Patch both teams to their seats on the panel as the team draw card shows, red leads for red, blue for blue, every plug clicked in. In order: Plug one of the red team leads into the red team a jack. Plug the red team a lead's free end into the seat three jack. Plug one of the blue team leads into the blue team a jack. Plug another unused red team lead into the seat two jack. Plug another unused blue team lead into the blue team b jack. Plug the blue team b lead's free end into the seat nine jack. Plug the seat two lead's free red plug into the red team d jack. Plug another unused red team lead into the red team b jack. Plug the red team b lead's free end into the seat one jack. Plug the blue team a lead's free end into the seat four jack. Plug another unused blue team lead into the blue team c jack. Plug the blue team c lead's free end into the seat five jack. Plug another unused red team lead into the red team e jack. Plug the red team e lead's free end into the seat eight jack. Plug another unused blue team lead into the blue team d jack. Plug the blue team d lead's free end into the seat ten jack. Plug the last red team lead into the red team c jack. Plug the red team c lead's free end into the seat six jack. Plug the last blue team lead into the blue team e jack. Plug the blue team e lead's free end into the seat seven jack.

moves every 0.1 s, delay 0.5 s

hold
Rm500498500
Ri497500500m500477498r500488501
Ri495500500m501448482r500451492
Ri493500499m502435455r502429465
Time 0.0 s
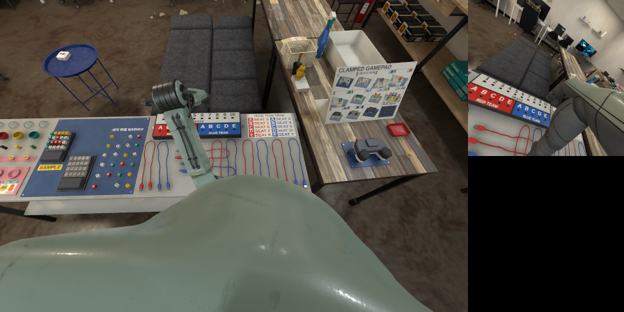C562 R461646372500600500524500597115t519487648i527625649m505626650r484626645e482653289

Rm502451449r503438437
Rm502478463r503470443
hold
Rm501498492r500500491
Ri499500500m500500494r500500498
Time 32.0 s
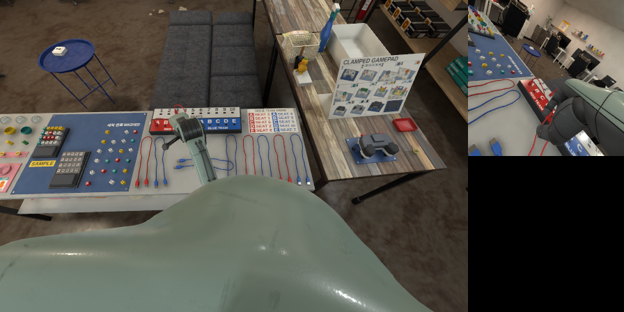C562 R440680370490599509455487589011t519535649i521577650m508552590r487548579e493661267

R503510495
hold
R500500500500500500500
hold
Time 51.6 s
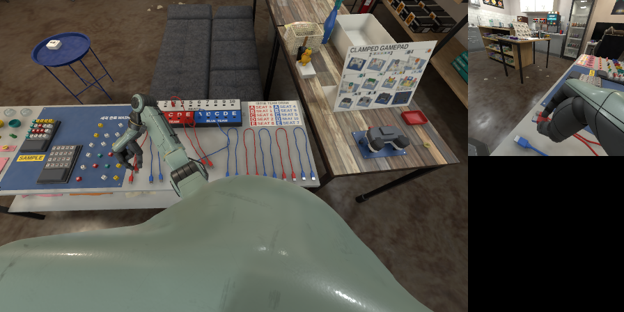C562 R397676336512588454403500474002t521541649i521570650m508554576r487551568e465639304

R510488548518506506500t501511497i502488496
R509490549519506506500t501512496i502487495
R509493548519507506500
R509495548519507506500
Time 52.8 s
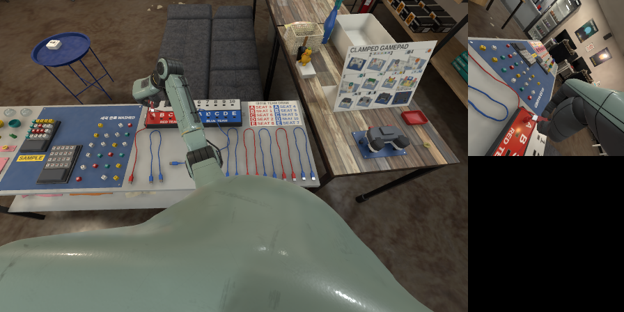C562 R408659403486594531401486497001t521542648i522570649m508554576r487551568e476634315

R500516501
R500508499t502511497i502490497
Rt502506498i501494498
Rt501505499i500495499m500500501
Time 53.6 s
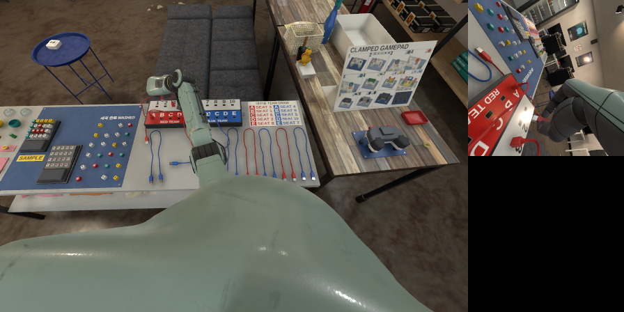C562 R411669423482584551402479501001t521541648i522570650m508554576r487551568e479632317

R499508500501499499500
R499512501
R499515502
R500515502
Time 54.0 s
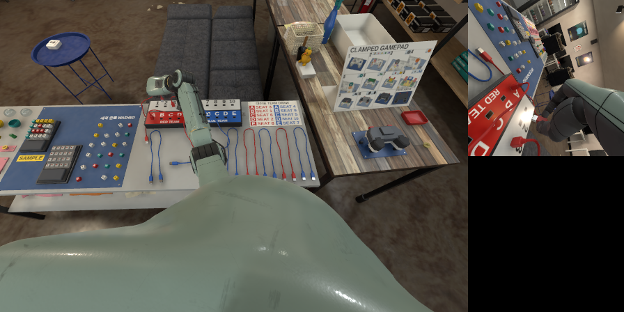C562 R411669423482584551402479501002t522541649i521571650m508554576r487551568e478633317

R500512501
R500509500
R500507500
R501505501
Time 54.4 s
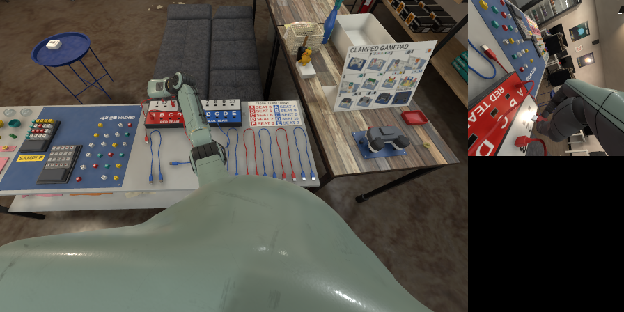C562 R411674424483584551402480500002t522541649i521571650m508554577r487551569e478632317

R502502502
R503501503t498507498i501494498m500500501
R503501503501500499500
R502501502505499496500
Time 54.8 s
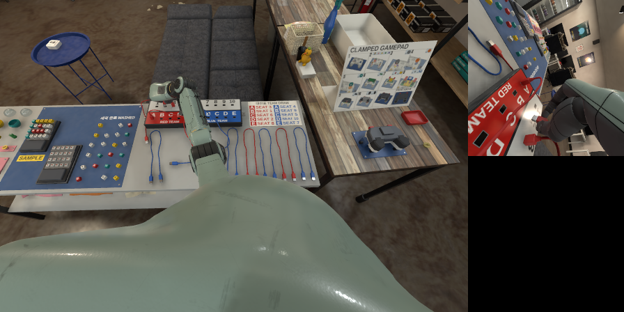C562 R411679424483584551402480500002t522541649i521571650m508554577r487551569e478632317

R499502500509496492500t499507498i502491498
R498503497513494490500t499508497i502490497m500500499
R497503495515493491500t499509497i502488496r500500499
R497504493514495493500t499511497i501487496m500500498
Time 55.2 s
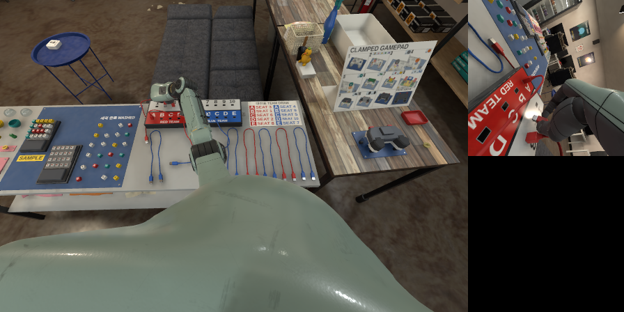C562 R412679425483584552402480500001t522542649i521571650m508554577r487551569e478631318

R498505493512498496500t500512496i502486495
R498507493509503497500t500513496i502485495
R497508493505510498500
R496507495500514499500
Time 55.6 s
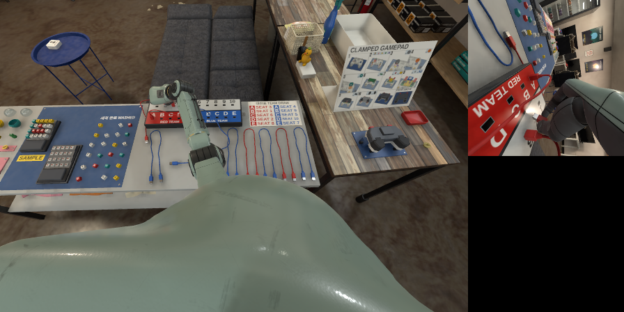C562 R411680425489577563401492491001t521543648i522572650m508554577r487551569e477634315

R496505499493514499500
R499504501490509499500
R502502502492501500500
R505502501495496500500
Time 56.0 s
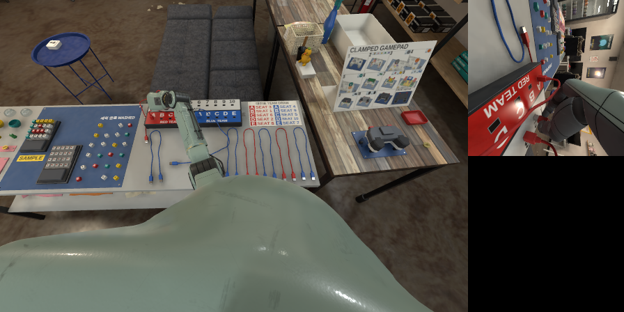C562 R410680423494566575400500492000t519543648i521571650m508554576r487551568e477640308

R506502500497495500500
R505503500499496500500
hold
hold
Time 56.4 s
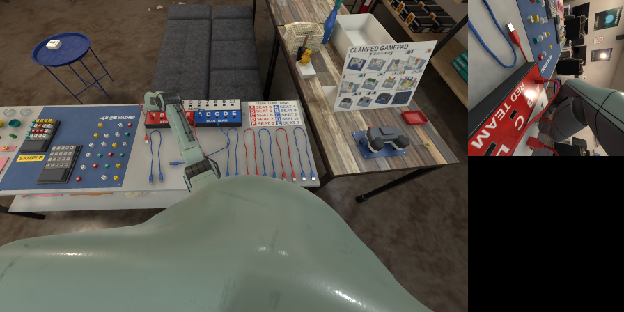C562 R410681422506572569400501507000t518543648i521571650m508554576r487551568e474641306

hold
hold
R500504500t503522492i505474490m500500501r500500501
R498505500499500500500t505536483i508461480
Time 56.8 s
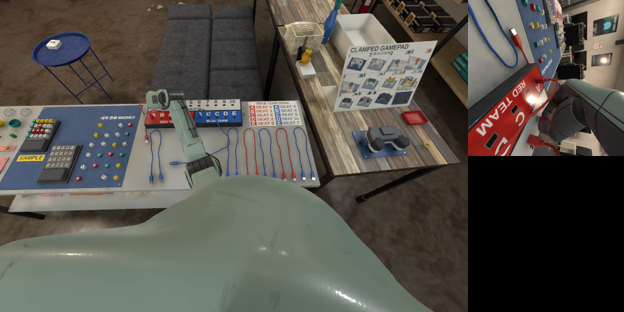C562 R411681422501574567400501501000t519544648i521572650m508554576r487551568e475639308

R499506500499500501500t505540480i508457477
R501507499i506457476r500500499
R502509499500500501500m500500499
R502511500499500502500t509538481
R503513500499500502500
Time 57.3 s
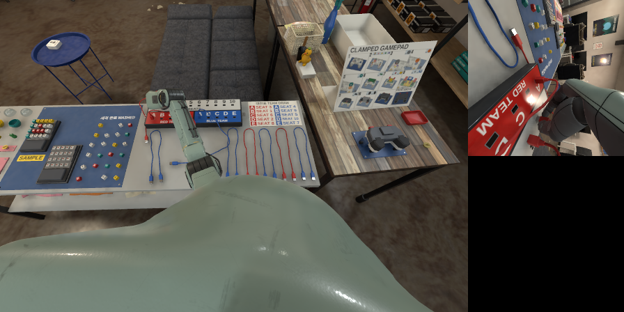C562 R410682422501574567400500501000t519544648i522572650m508554576r487551568e475639308

R503516500499500502500
R503518500
R503520500498500501500
hold
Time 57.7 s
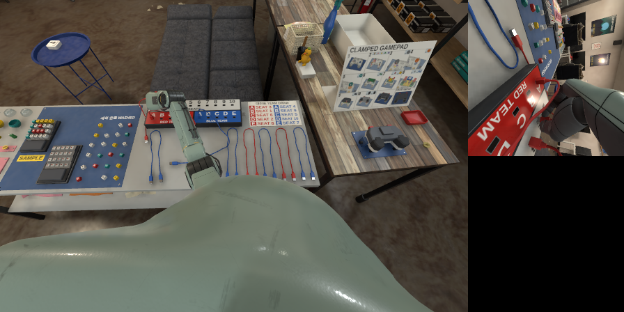C562 R409683422499574568400498501000t516546647i521572650m508554576r487551568e475640308

hold
Rt510538480
hold
Rt510537482i509457477
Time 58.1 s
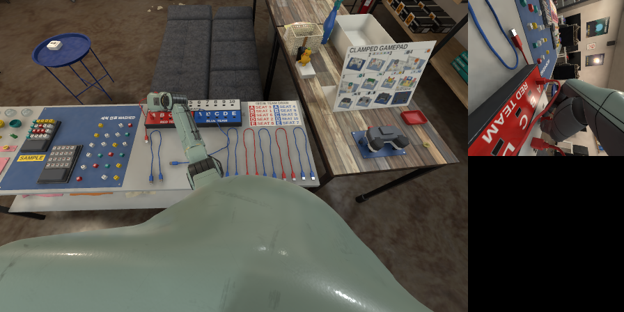C562 R409683422497573568400494502000t515547647i521572650m508554576r487551567e475640308

R501512501t509528488i506466484m500500502r500499503
R500508501t507507498i502486495m500499509r500499506
R500505500499499498500t506492502i500502500m500499508r500496509
R500502499502499498500t505490502i499504500m499499510r500497508
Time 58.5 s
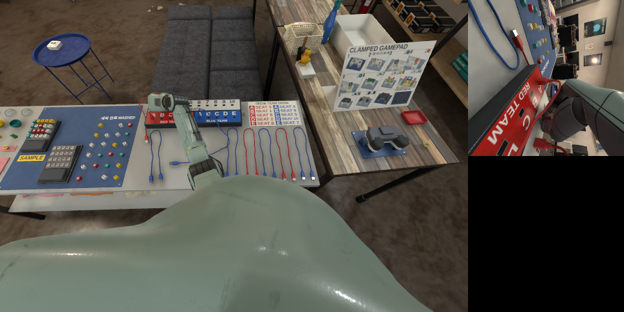C562 R410684422495573568400492502000t514547646i521572650m508554576r487551567e476641308

R500501499506499497500t505491502r500499506
R500500500510499496500t503493501i499503500m500499504r500501504
R500494502512498496500t503495501m500500502
R499488502512498497500t500499500r500500501
R499485502508499498500t499502500m500501501
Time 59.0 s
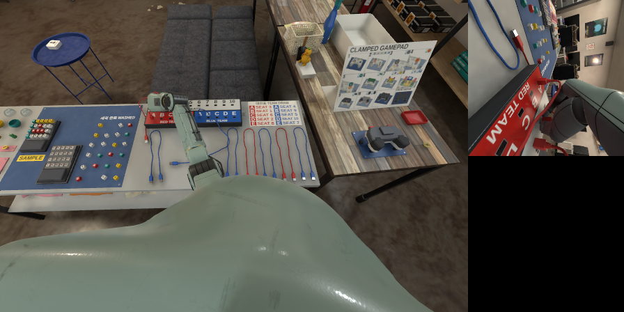C562 R410684421496573568400493501001t517542648i521573650m508552583r487548575e476641307

R499485501504500499500
R500490501502500499500t499502500i500499500
R500497500
hold
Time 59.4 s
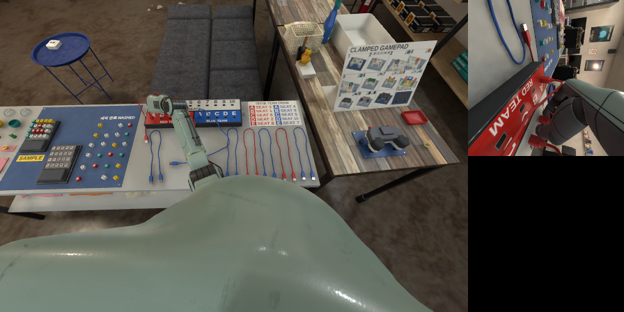C562 R410681422498562578400499498010t521535649i521576650m508552589r487549580e477644303

hold
Rt499503500i500498500
Rt500506500i501495500
Ri501495500
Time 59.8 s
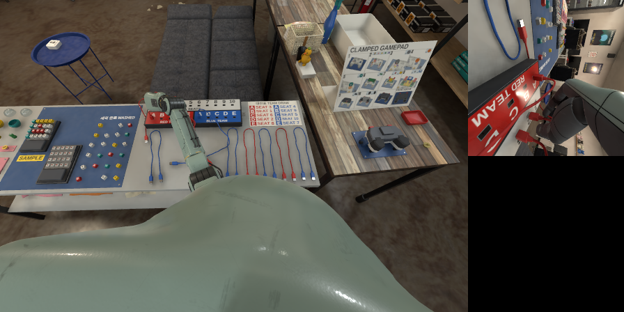C562 R410676423499558582400501498009t520537649i521576650m508552589r487548580e477645301

Rt500505500i501494500
Rt500506498i500494498
Rt502518493i503482493m500500497r500500497
Rt503528488i505473488m500499496r500500496
Rt502521492i504480492
Rt503528488i505473487m500500496r500500496
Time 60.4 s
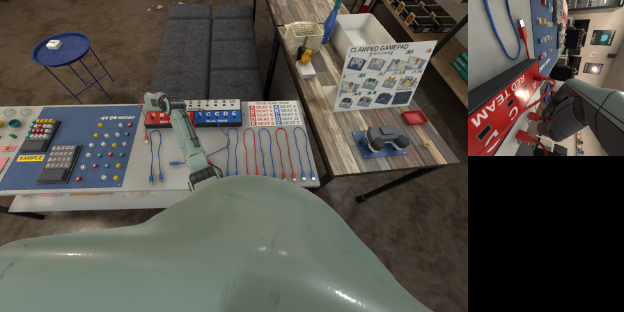C562 R410676422499558582400501498002t520541649i521572650m508553589r487548580e477645301

R501503500t502525490i504476489m500500496
R501506499t501521491i502478490m500500496r500500497
R501508499500500500500t502522491m500500496r500501497
R501511499m500500496r500501497
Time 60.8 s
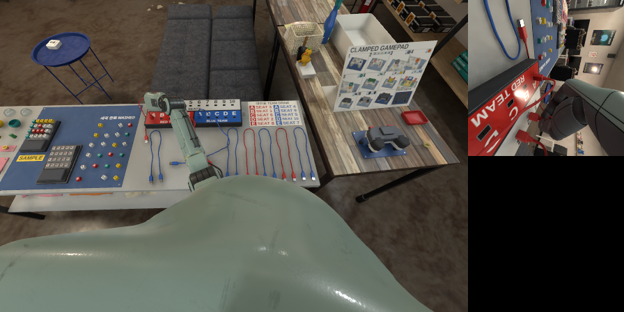C562 R410676423499558582400501498000t520547647i522566649m508552587r487548577e477645301

R504517499t501518493i491485493m500500496r500501497
R506521497t500516493i490488494r500501497
R506521498t502514495i492488495m500501498
R505519501t506509497i498489496r500501498
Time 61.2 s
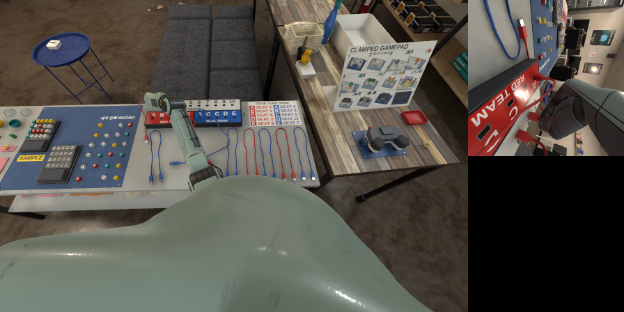C562 R410676423498557582400500498000t521548647i526566649m508552582r487548573e476645302

Rt507505499i499494498m500502499r500501499
R503513501t508501501i499498500m500501501r500501501
Rt508500501i499499500m500500503r500500503
Rr500499503
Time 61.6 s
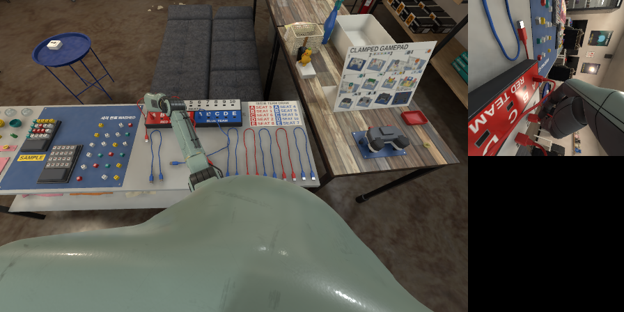C562 R409677423497556583400499498000t515552646i527563648m508552578r487550570e477645302

Rt508504500i500496499
Ri501496499
Rt508503500i500498500
Rt508502500m500500501
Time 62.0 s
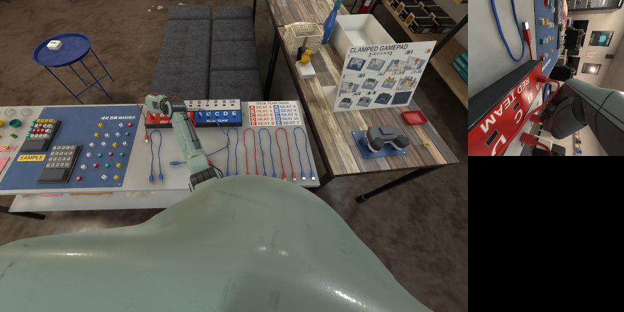C562 R410679423498556583400499498000t511550646i523564649m508554577r487551568e477645302

R501509502t508498500i500502500m500500502r500499503
R500505501t506492500i499507500m500498505r500499506
R500502501t503489500i499510500m500500504r500499507
R499498500t501490501i499510501r500499506
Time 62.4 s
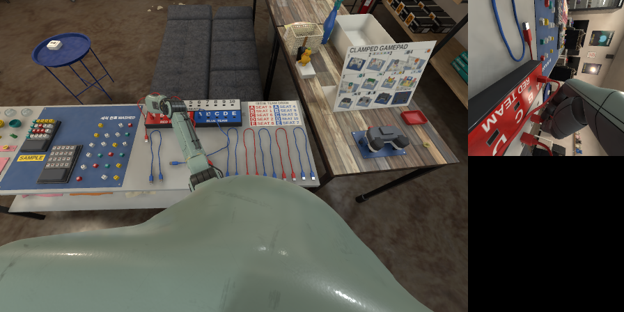C562 R410679423498556583400500498000t512547648i522566649m508553579r487550571e477645301

R499494500i499507500m500500503
R499492498m500500503
R500490495i500501500
R500486491i500499500m500500503
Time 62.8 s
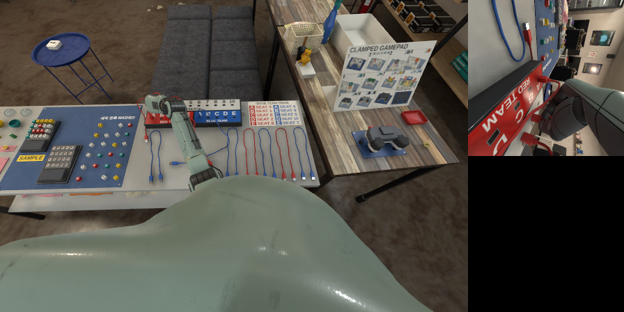C562 R410679422498557582400500498000t519543648i521571650m508552583r487549575e477645301

R501480484
R501476479
R501473476i500499500
R500472475
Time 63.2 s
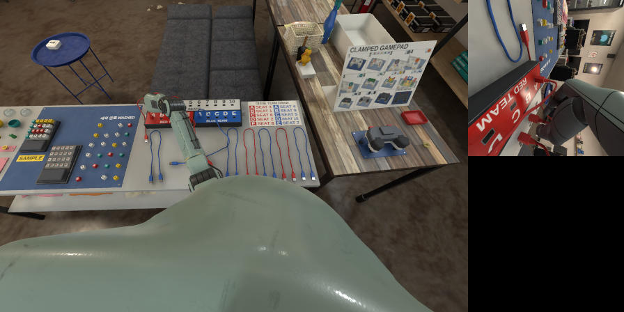C562 R410677421498557582400501498012t520535649i520579650m508552587r487548580e477645300

R500473480
R500479486
R500489493
hold
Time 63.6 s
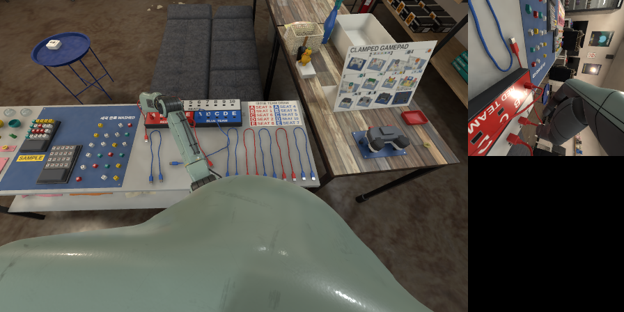C562 R410667413498557582400500498012t520535649i521578650m508552589r487548580e478648296

hold
hold
R500499500
R500494500e500494500
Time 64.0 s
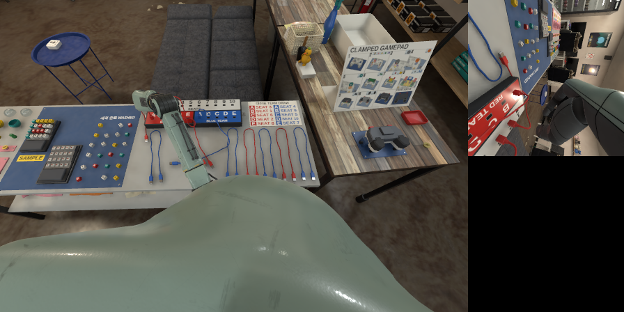C562 R410657405498557582400500498011t520535649i521578650m508552589r487548580e478651291

R500485500e500485500
R500478500e500479500
R501475500e500478501
R501476500e500479501
R500478500e500480501
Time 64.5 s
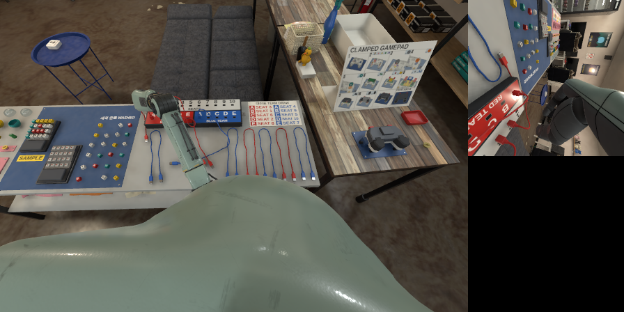C562 R410657405499557582400501498011t520535649i521577650m508552589r487548580e478651291

R500481500e500480500
R500484500e500480499
R500490500e501485498
R500497500
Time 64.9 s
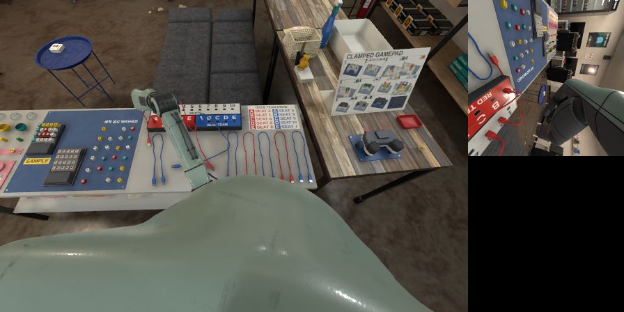C562 R410655405499557582400500498011t520535649i521577650m508552589r487548580e478652291

hold
hold
hold
hold
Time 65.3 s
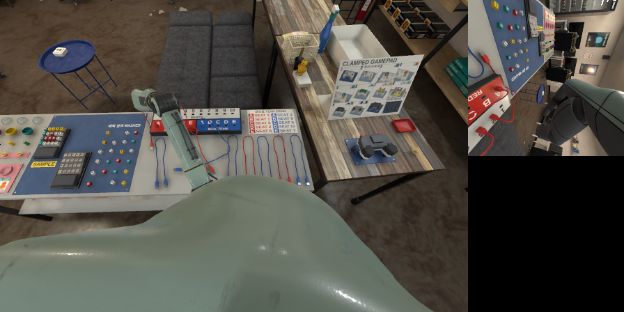C562 R410656405499557582400501498011t520535649i521577650m508552589r487548580e478652291

R500504489498499500500
R501510478494498499500
R501514469489497497500
R501515463485496496500
R501518460480494496500
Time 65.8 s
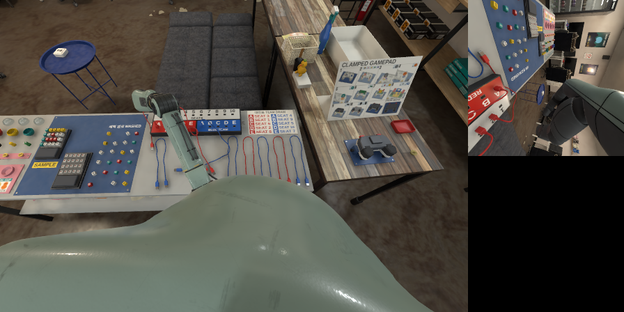C562 R410657405499557582400501498011t520535649i521577650m508552589r487548580e478651291

R502519460477493495500
R502518462476493494500
R501518463476493494500
R501518465475494495500
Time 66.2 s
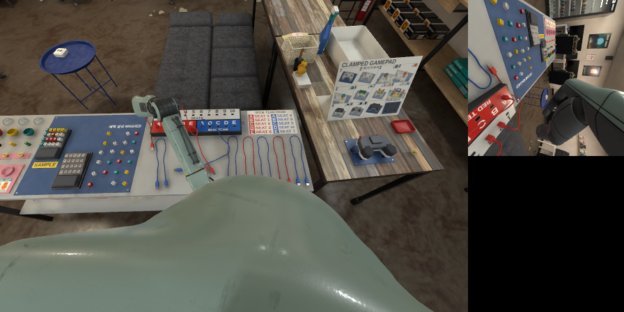C562 R410661396498564576400502495011t520535649i521577650m508552589r487548580e479653288

R500518466475494495500
R500520465476493494500
R500522464476493494500
R501524465476493495500
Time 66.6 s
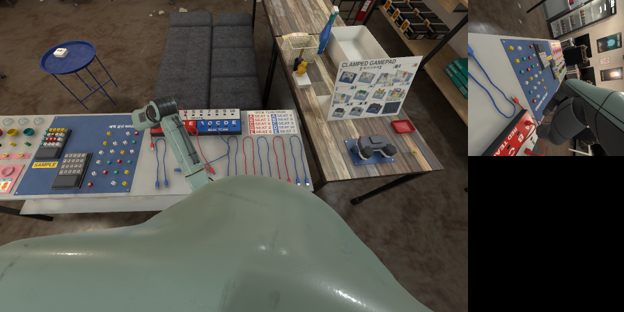C562 R411670378497585552402506484011t520535649i521577650m508552589r487548580e479652288

R501526467478494496500
R500526472482495496500
R500526477486496497500
R500522482491498498500
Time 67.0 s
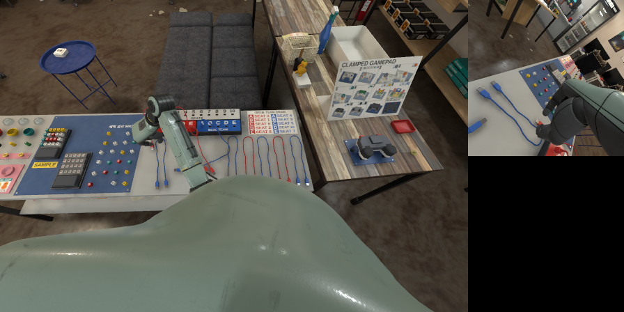C562 R411679360501598519404506472011t520535649i521577650m508552589r487548580e477650292

R500517486495499499500
R500509492
hold
hold
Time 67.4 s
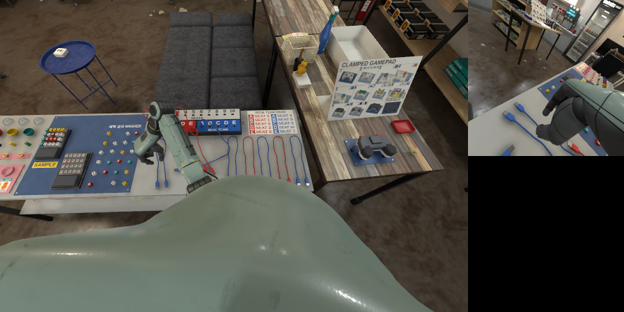C562 R411691344507599487408502461011t520535649i521577650m508552589r487548580e475648294

hold
hold
R506506493493500497500
R511512487486501493500
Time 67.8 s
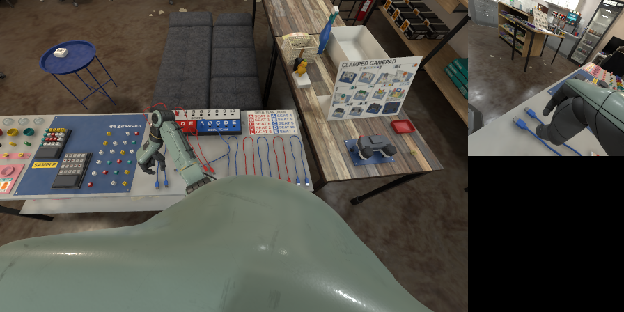C562 R411698338510597478409500459011t520535649i521577650m508552589r487548580e474649293

R511516487482501492500
R510517488482501492500
R507517492486501494500
R503517497491501496500
R501514499496500498500
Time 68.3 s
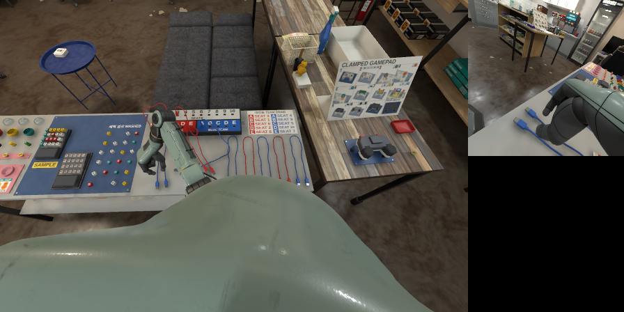C562 R412699336511596474409500459011t520535649i521577650m508552589r487548580e474648294

R501512500
R500507500
R500502500
Rt499500500
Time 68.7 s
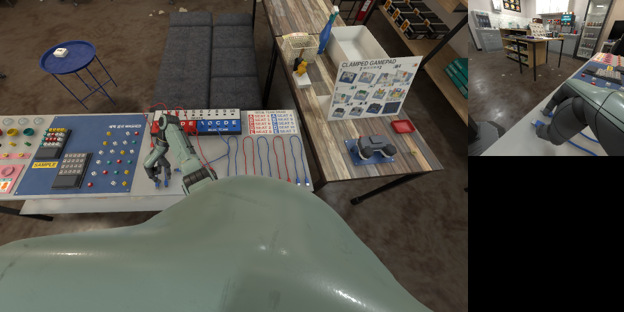C562 R417706330521584450408500461011t520535649i521577650m508552589r487548580e472643301

Rt498500500
Rt498502500i500498500
R500501499t498505500i500495500
Rt498506500
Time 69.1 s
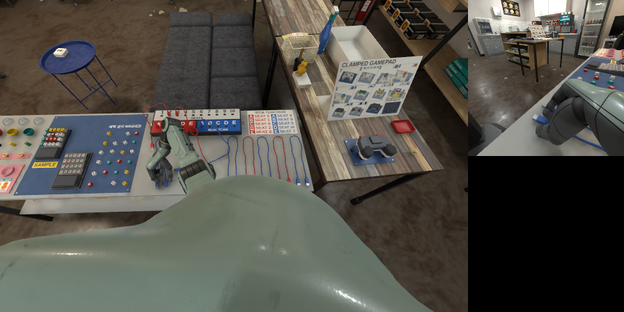C562 R417711330523582447408500461011t521535649i521577650m508552589r487548580e470640305

Rt499507499i501495500
Rt499507499i501494500
Rt499506499
Rt498503499i500497499
Rt499508497i501493497m500500498r500501498
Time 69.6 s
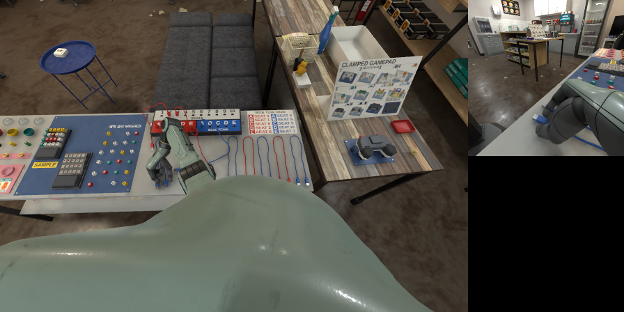C562 R417711330523582447408500461008t521536649i521575650m508552589r487548580e470640305

Rt500513495i502488495m500500496r500500496
Rt500515495i502487495
Rt500514496m500500496r500500496
Rt500513496m500500496r500500497
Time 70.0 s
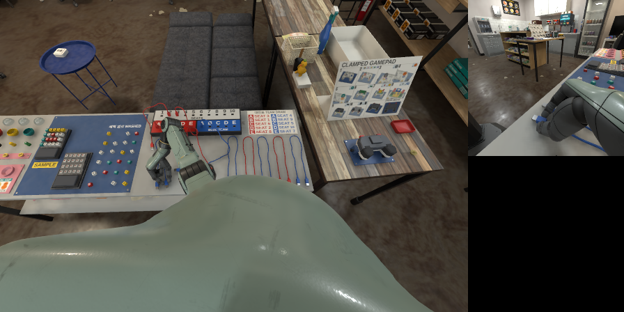C562 R417711330523582447408500461002t521540649i521571651m508552589r487548580e470640304

Rm500500496r500500497
Rm500500496r500501497
hold
Rm500500496r500501497
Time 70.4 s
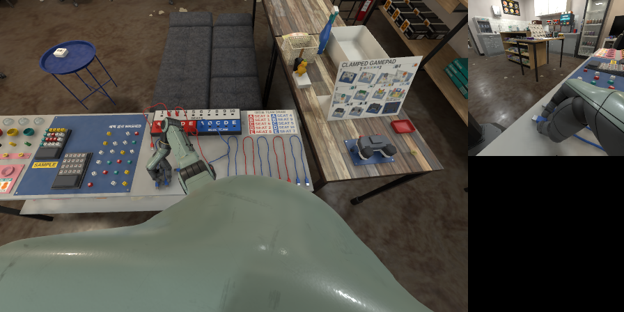C562 R417711330523582447408500461001t521542648i521570650m508552586r487548576e470640304

hold
R500500500m500500497r500501497
R500493500m500501498
R500484500t500511497i502490497m500501498r500501498
R502475502502501501500t501507498i501494498r500502499
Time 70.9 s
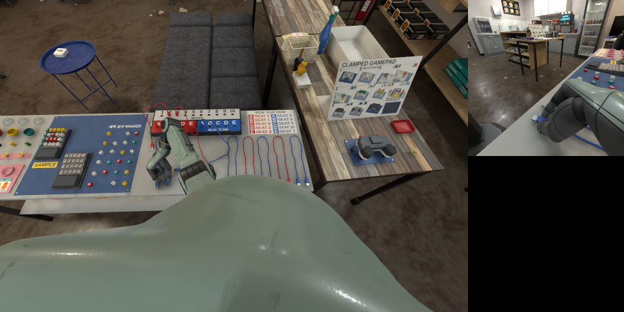C562 R417711330523582447408500461001t521542648i521570650m508553580r487549572e470640304

R503470503504502502500t501506499r500501499
R509469509507503503500m500500501
R517470521510505504500t501507498i501492498
R523472531513506505500t501510497i501490497
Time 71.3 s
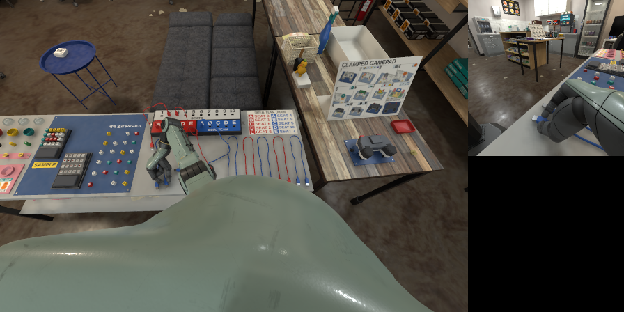C562 R417710330522582447408500461001t520542648i521570650m508553577r487550569e470641304

R529476537516507506500t502512497i502489497m500500499
R531481540518508506500t502512496i502487496
R532485540518508507500t502513496
R532487541519509507500
